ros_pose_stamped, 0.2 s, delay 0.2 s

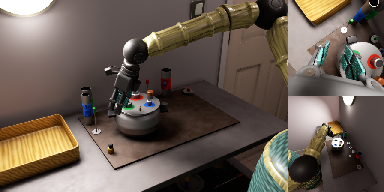R 719 96 184, 31 16 -94, 45 -89 0, 46. Base. Camera -68 653 702, 67 -59 -45, -66 -75 -2
pose: {position: {x: 0.7191, y: 0.0961, z: 0.1838}, orientation: {x: -0.958, y: -0.228, z: -0.170, w: 0.041}}
gripper: {position: 0.0463}
base: {forward: 0.0000, left: 0.0000, turn_left: 0.000}

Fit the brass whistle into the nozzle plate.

pose: {position: {x: 0.7032, y: 0.1622, z: 0.1152}, orientation: {x: -0.948, y: -0.265, z: -0.167, w: 0.049}}
gripper: {position: 0.0462}
